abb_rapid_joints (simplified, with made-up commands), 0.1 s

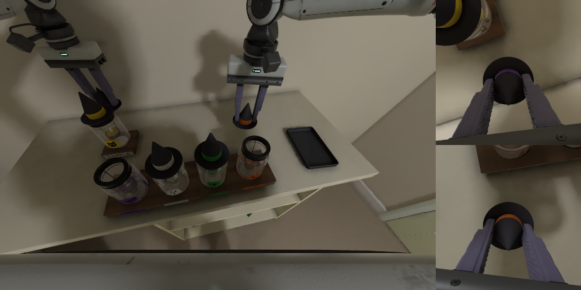R joints 118 19 -115 84 119 -80 62, 497 -87 1003, 0 0 -100, 10 100 0, 42. L joints 112 44 -111 63 106 -92 16, 564 377 1011, 0 0 -100, 0 100 0, 42. Torso joints 346. Base. Head 0 52. Camera 145 0 1307, 61 0 -79, 0 -100 0
T_ROB_R: MoveAbsJ [118.5,19.2,-114.7,84.0,118.7,-79.6,61.8], v10, fine, tool0;
T_ROB_R: g_MoveTo 41.9;
T_ROB_L: MoveAbsJ [112.2,44.2,-111.2,63.4,106.2,-92.3,16.4], v10, fine, tool0;
T_ROB_L: g_MoveTo 41.9;
Set_torso [345.5];
Set_base [0.0,0.0,0.0];
Set_head [0.0,52.1];

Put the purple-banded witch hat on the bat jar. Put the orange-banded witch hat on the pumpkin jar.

T_ROB_R: MoveAbsJ [123.4,21.6,-111.8,89.1,121.3,-83.3,65.1], v300, fine, tool0;
T_ROB_R: g_MoveTo 39.8;
T_ROB_L: MoveAbsJ [117.0,43.1,-109.5,64.6,107.6,-98.1,19.0], v400, fine, tool0;
T_ROB_L: g_MoveTo 39.9;
Set_base [-0.1,0.1,0.0];
Set_head [-0.1,52.0];
